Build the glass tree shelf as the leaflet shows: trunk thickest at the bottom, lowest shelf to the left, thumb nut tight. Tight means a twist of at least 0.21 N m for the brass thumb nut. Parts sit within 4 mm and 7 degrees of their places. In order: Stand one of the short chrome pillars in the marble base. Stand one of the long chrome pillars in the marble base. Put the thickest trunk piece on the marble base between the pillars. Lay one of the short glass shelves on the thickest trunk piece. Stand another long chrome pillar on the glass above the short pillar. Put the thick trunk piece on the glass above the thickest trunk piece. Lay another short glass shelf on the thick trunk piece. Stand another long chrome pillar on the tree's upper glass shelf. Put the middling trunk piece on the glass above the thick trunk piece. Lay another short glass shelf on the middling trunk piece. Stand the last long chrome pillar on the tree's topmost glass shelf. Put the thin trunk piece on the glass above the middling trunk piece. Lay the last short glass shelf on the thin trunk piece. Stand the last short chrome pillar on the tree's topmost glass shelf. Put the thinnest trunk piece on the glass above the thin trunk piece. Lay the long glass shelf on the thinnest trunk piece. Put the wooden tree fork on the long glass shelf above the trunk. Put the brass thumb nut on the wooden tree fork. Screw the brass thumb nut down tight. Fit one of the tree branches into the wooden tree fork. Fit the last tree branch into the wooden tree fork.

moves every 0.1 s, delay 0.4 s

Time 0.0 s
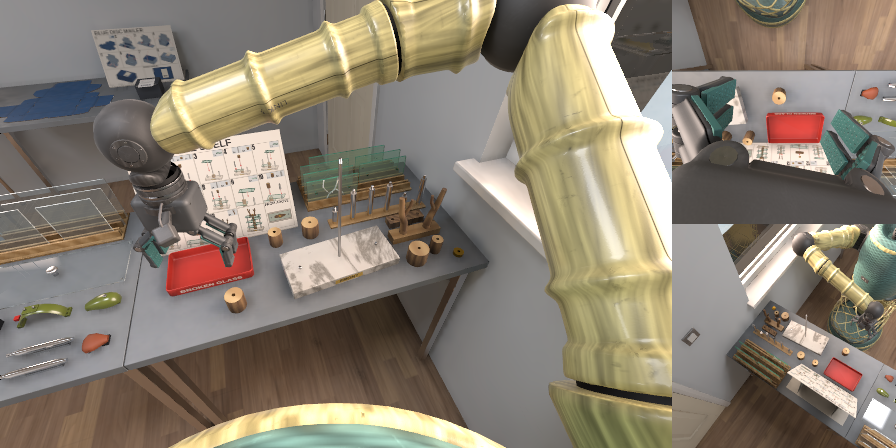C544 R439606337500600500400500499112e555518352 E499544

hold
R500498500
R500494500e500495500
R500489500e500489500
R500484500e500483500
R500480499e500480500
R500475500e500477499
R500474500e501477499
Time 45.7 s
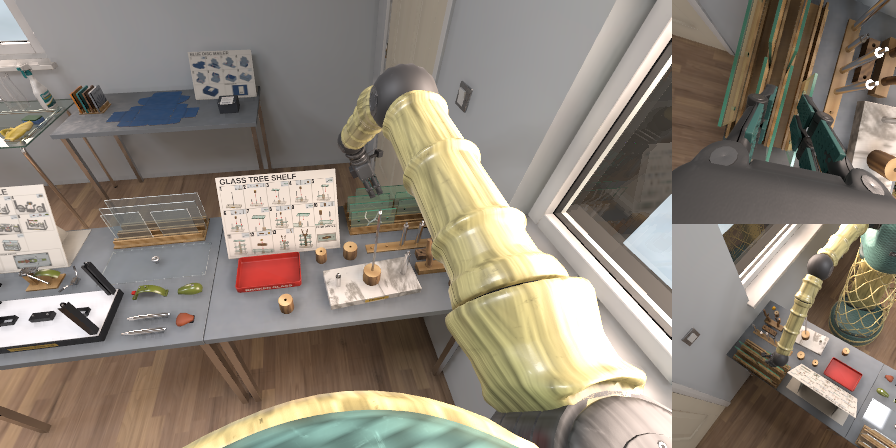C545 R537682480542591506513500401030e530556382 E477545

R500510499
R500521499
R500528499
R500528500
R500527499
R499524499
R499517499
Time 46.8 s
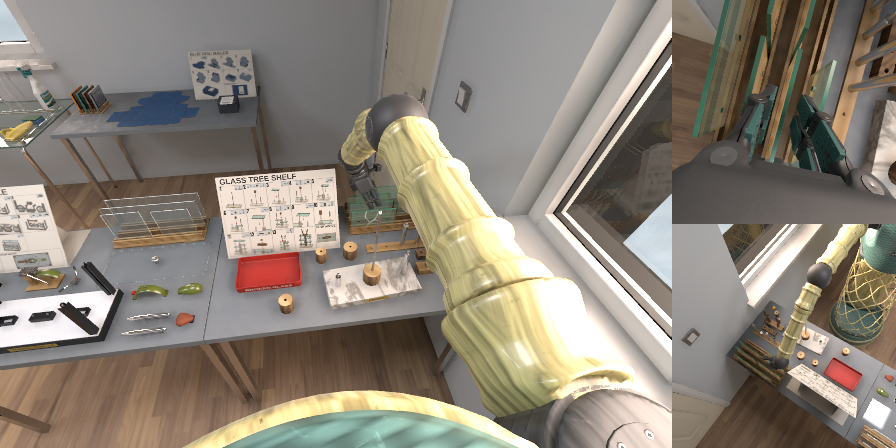C545 R537698480542591505513500401030e529570384 E477545

hold
R500500500500500500500
hold
hold
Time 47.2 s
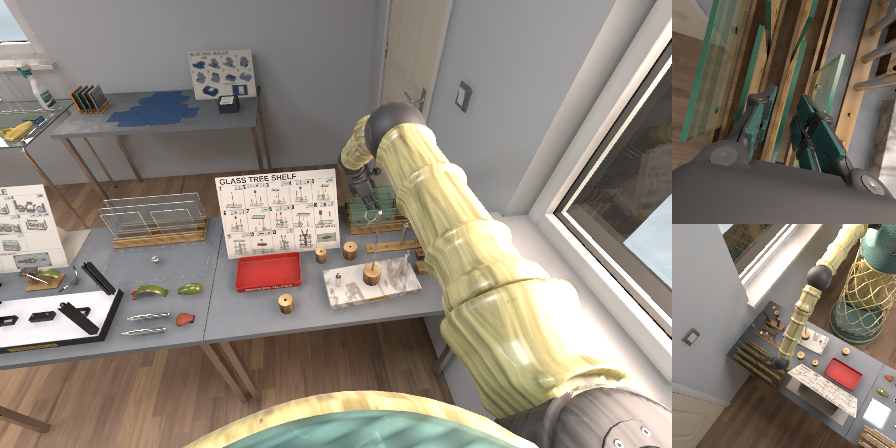C545 R537701480542591506513500401030e529573384 E477545

hold
R500485499
R500469499
R499451499501500501500
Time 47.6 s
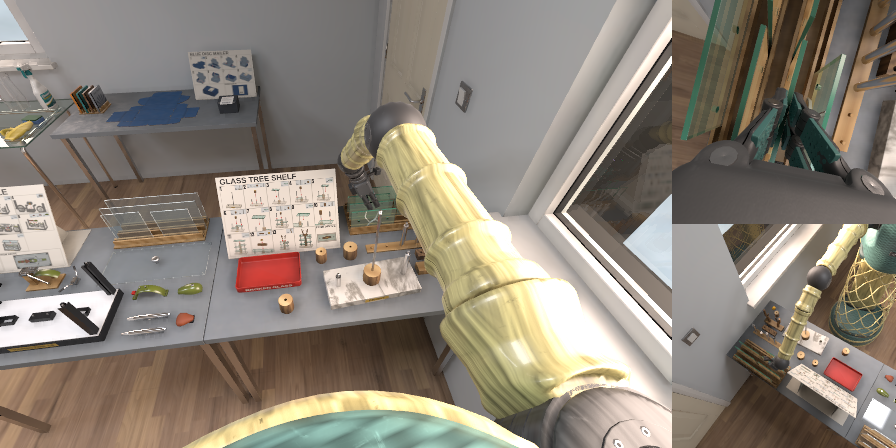C545 R537701480542591506514500401005e529573384 E477545

R500443497503500503500
R502440495506499506500
R504444492509499510500
R505448491512499512500
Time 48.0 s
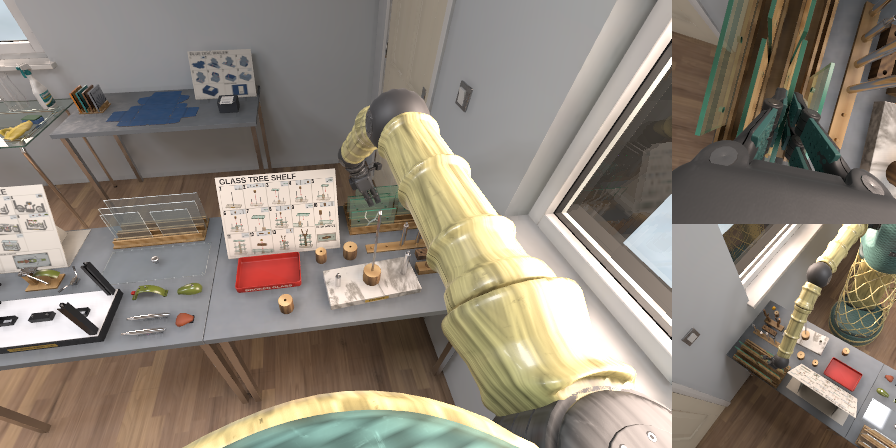C545 R537694479542591506514500401005e529567383 E477545

R505451490513498513500
R505453489513498513500
R505454489513498514500
R505455488514498514500
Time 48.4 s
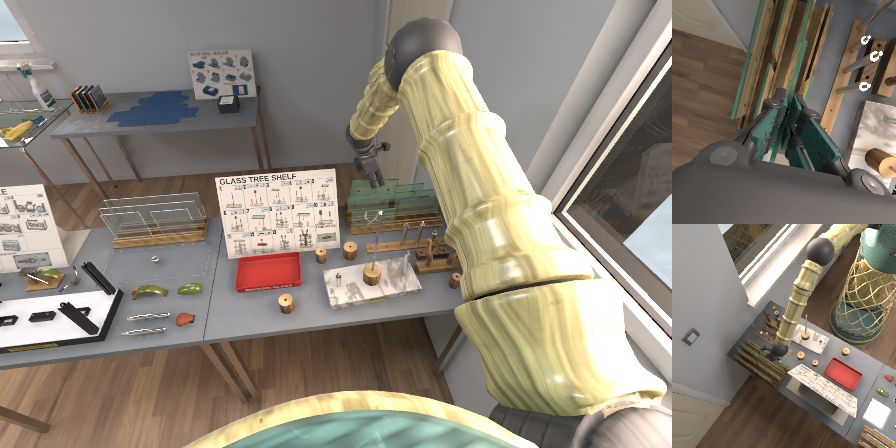C545 R539670478531593517514513402005e535540379 E477545

R506457486514499513500
R504461482514500512500
R502465478515501511500
R501470472516502510500
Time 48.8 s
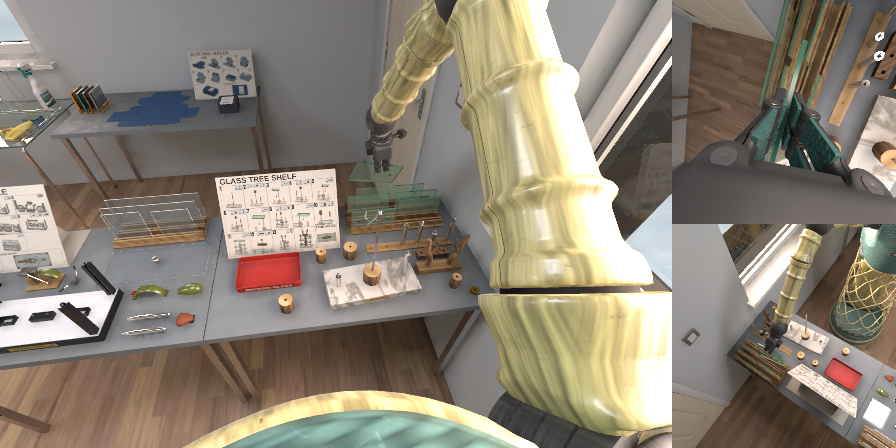C545 R541650473512592538513536408005e546514369 E477545

R500475466516503509500
R499480461516504508500
R498485458516506508500
R497491455517507507500
